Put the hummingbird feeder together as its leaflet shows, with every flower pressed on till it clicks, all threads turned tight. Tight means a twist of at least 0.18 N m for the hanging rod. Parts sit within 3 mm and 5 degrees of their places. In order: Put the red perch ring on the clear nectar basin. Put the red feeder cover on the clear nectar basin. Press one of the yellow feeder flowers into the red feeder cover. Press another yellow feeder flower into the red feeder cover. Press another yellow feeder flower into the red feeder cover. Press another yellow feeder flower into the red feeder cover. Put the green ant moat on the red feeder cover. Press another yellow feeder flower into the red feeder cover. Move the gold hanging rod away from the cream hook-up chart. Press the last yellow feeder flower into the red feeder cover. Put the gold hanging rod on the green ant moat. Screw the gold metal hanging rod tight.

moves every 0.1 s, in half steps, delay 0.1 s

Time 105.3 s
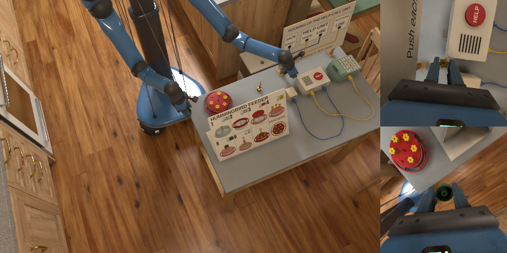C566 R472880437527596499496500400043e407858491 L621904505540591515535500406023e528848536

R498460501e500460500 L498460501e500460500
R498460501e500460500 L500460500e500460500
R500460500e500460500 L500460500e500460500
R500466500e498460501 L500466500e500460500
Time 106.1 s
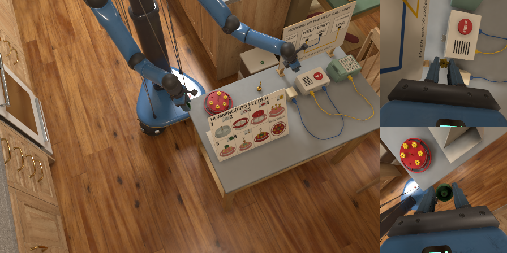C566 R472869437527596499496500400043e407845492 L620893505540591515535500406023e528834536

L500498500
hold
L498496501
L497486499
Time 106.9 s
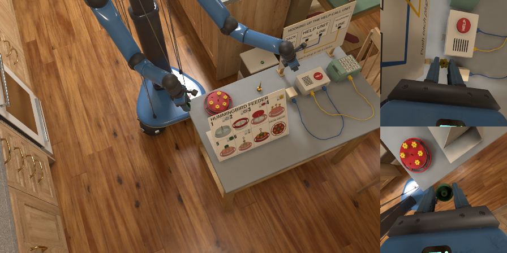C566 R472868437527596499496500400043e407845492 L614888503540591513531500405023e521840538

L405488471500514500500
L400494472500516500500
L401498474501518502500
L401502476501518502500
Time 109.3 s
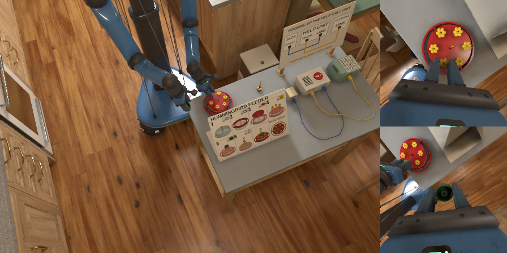C566 R472868437527596499496500400043e407845492 L503910476539591484461500408023e474860566

hold
hold
hold
L502502499
L503504498
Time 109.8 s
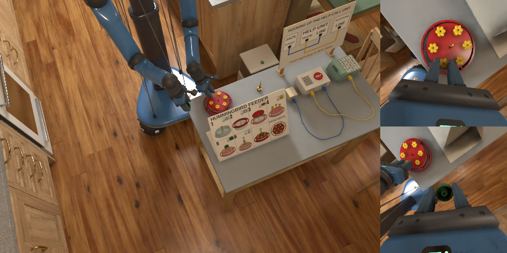C566 R472868437527596499496500400043e407845492 L503911476539591484461500408023e474860566

L502508499
L500512500
L500514500
L500514500
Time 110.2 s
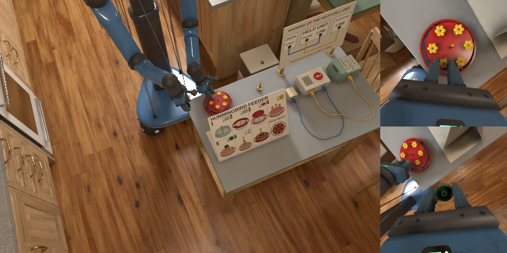C566 R472868437527596499496500400043e407845492 L503914476539591484461500408023e474860565

L500514500
L498518501
L500522500
hold
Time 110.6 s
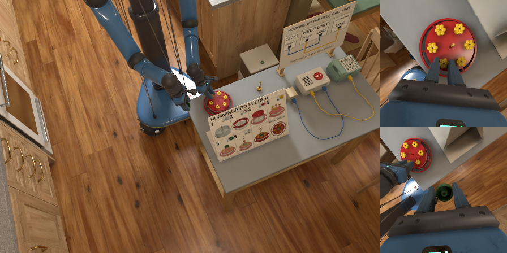C566 R472868437528596498496500400043e407845492 L503915476541590483461500408023e474860566

L500520500
L500518500
L500510500
L500500500
L500492500
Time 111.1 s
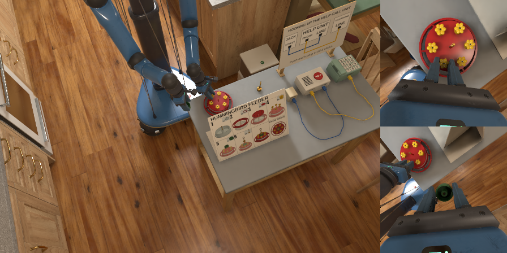C566 R472868437527596499496500400043e407845492 L503915476540590483461500408023e474860566

L500486500
L500488500
hold
hold
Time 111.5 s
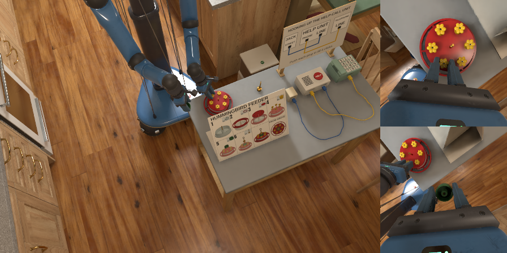C566 R472868437527596499496500400043e407845492 L503913476539591484461500408023e474860565

hold
L500506500
L498512501500500500510
L498508501500500500507
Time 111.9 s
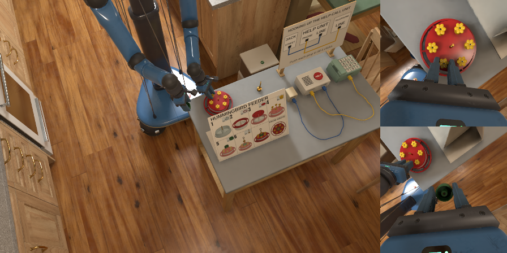C566 R472868437527596499496500400043e407845492 L503914476539591484461500408023e474860565

hold
hold
hold
hold
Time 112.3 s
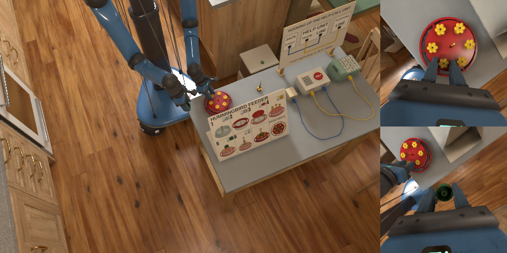C566 R472868437527596499496500400043e407845492 L503914476539591484461500408030e474860565

hold
hold
L501486502
L503472501500498500500
L514456503499492503500
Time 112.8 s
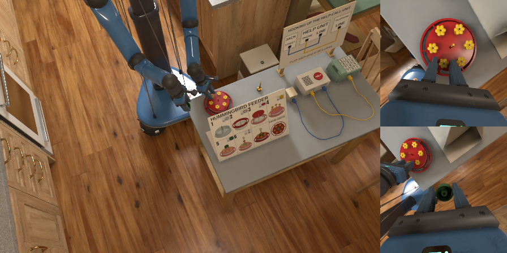C566 R472868437527596499496500400043e407845492 L503911476539591484462500408030e474860565

L527446503497484507512
L539458504496474508500
L549478507497468509500
L553490507498468511500
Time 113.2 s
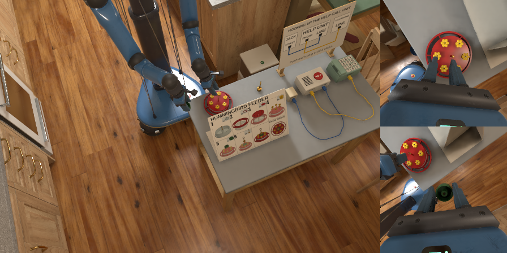C566 R472868437527596499496500400042e407845492 L511903477536593488479496402030e475860562

L553494507497468509500
L553496507497466509500
R501500502500498500500 L552498508497466509500
R507506507500496500500 L552500508497466509500
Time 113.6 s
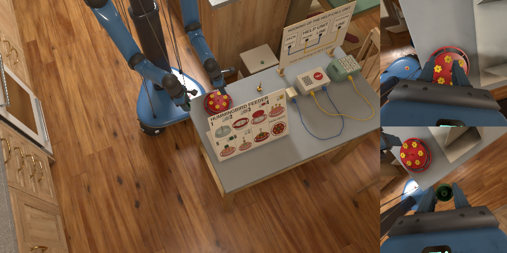C566 R472868437527596499496500400042e407845492 L523902479530595494505493400042e478859556

R519514516500494500500 L552504508497466509500
R535526529500490500500 L552506505497468509500
R550538541500486500500 L552508505497468509500
R561548550500482500500 L553512507495466511500
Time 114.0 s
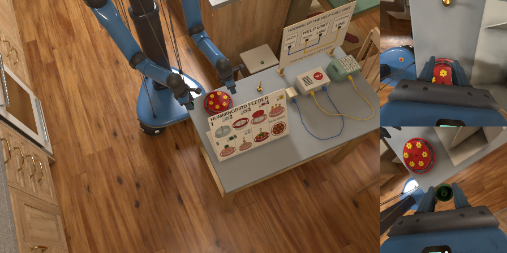C566 R481876444527596502506500400042e409845494 L537904480522597499534492406042e483858550

R567550554500480500500 L553516507495466511500
R568550555500478500500 L551520506497468509500
R568552555501478497500 L551522506497468509500
R566552556501480497500 L549526505497468509500
